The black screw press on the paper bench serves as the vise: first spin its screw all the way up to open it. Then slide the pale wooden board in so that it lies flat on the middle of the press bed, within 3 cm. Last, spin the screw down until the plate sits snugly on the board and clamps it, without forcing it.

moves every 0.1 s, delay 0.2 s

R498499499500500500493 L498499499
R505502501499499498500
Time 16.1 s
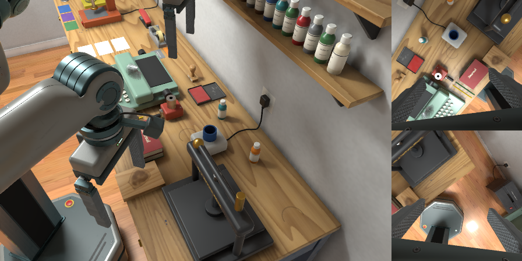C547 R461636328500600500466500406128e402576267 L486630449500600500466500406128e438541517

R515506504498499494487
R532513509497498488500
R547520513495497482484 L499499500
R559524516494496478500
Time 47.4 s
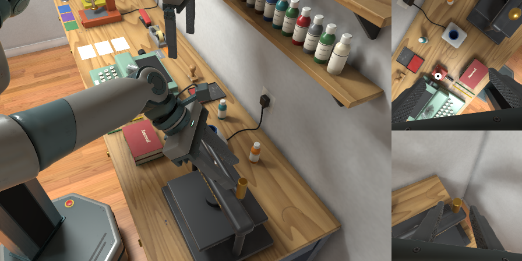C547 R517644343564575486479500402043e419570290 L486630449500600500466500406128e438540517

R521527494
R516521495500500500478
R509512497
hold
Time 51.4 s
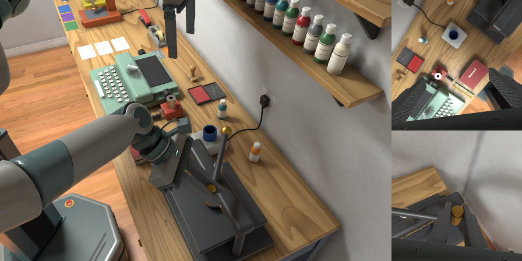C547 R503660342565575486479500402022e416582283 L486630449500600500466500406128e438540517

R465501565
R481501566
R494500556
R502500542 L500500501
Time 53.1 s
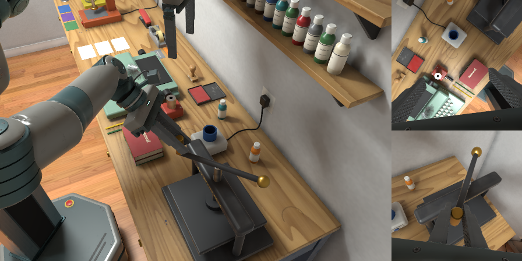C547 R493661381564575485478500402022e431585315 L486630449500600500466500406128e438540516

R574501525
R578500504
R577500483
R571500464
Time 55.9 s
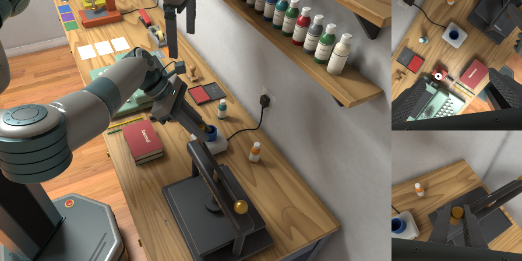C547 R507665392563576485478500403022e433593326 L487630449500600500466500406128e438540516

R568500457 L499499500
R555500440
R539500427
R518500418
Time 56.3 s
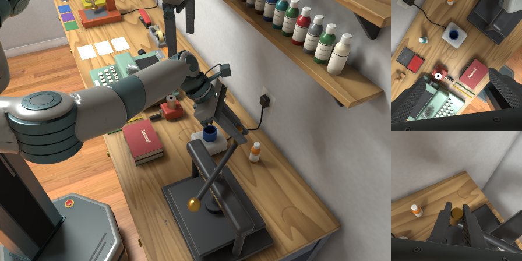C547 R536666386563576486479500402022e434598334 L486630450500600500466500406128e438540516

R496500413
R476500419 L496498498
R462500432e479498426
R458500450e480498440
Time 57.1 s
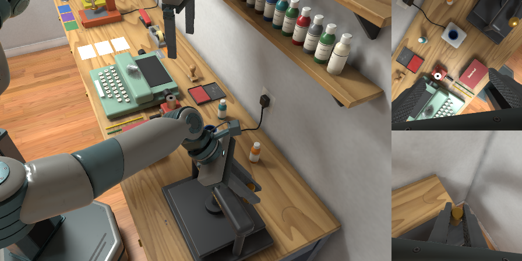C547 R530667343565575486479500402021e424595295 L486630449500600500466500406128e438540517

R483499494
R487499495 L497498498
hold
hold
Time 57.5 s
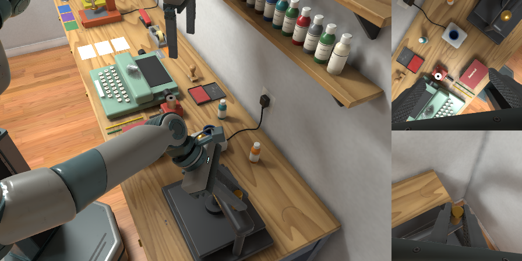C547 R524667340565575486479500402022e421595290 L487630449500600500466500406128e438540517

R494499498
L497498499
hold
R497498499500500500500
hold
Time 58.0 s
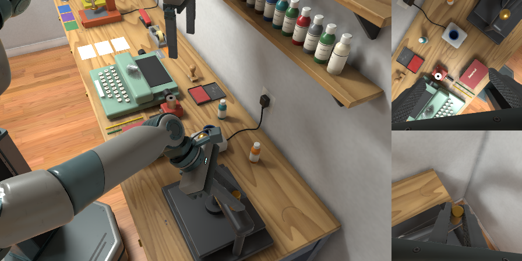C547 R523667340565575486479500402022e421594290 L486630449500600500466500406128e438540517

hold
hold
R498499499
L498499499
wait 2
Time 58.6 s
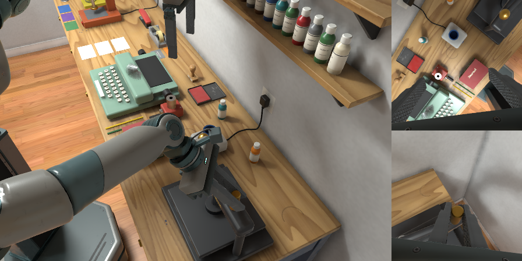C547 R523667340565575486479500402022e421595290 L486630449500600500466500406128e438540517

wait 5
R499499499500500500529
hold
hold
hold
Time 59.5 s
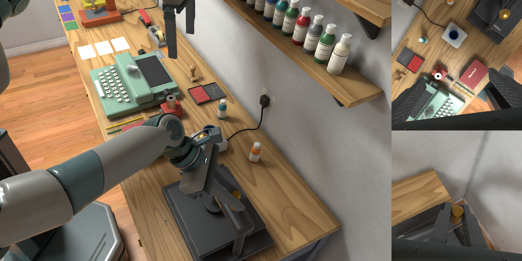C547 R523667340565575486479500402048e421595291 L486630449500600500466500406128e438540516

R494495500500500500514
R486488500
R477476501500500500528
R471464503
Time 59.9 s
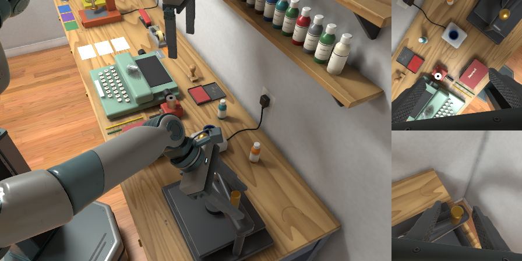C547 R523667340564575486479500402065e421594290 L486630449500600500466500406128e438540517

R469455504500501500524
R471451505
R475454505500500501511
R481463504500500501500
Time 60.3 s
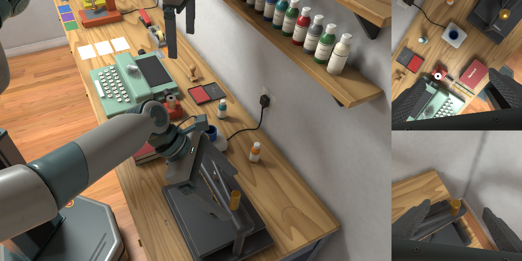C547 R514655341565575486479500402117e418585285 L486630449500600500466500406128e438540517

R487475502
R493486500
hold
hold
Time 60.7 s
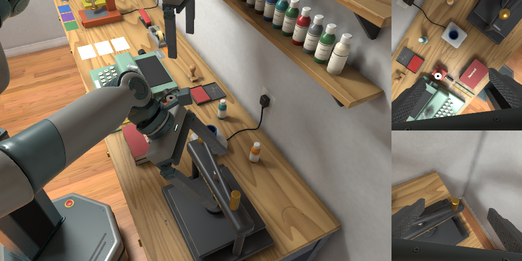C547 R508644343564575486479500402128e416579283 L486630449500600500466500406128e438540517

hold
hold
hold
hold
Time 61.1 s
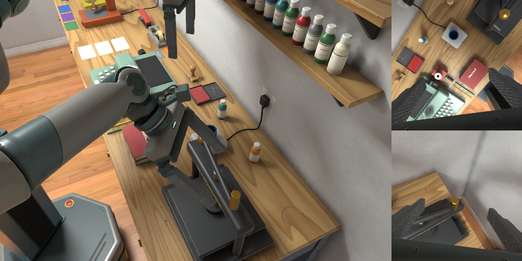C547 R508643343564576486479500402128e416578283 L486630449500600500466500406128e438540516

hold
hold
hold
hold
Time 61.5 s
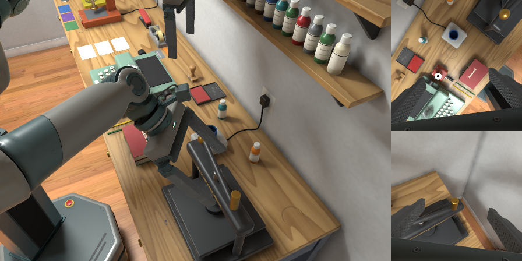C547 R508643343564576486479500402128e416578283 L486630449500600500466500406128e438540517

hold
hold
hold
hold
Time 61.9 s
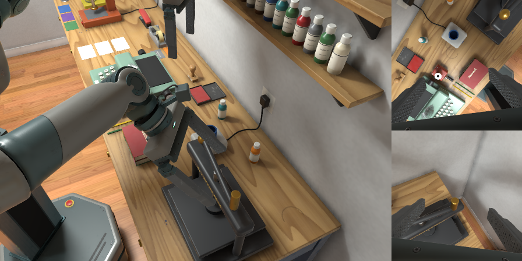C547 R508643343564576486479500402128e416578283 L486630449500600500466500406128e438540517

done
